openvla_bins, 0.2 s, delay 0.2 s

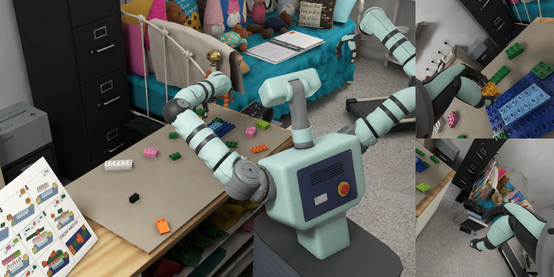R 528 -310 2001, 1 85 52, -54 -44 72, 50, tips 13 8 104, 20 70 105, 5 71 105. L -33 -82 2048, 0 85 52, 84 28 -47, 27, tips 12 -19 104, 19 -59 105, 5 -59 105. Base. Camera 1092, -1 -85 -53

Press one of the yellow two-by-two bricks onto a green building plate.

128 128 128 128 128 128 157 128 128 128 128 128 128 128 128 128 148 121 151 129 131 131 38 128 128 128 128 128 128 128 128 128 128 128 128
